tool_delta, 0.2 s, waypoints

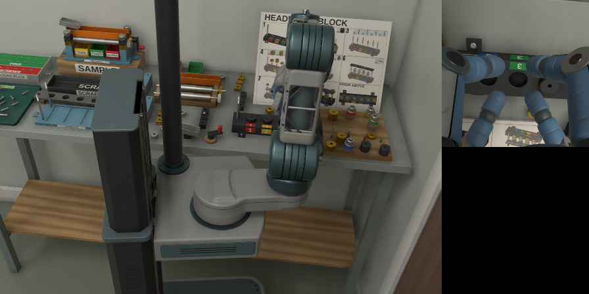R 227 859 1169, -1 100 0, -69 -1 73, 39, tips 0 -29 157, 29 0 157, 0 29 158, -29 0 157. Base. Camera 963, 2 65 76, 100 -3 0

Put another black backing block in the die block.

R491448499501500502500t500500500i500500500m500500500r500500500 B500500500
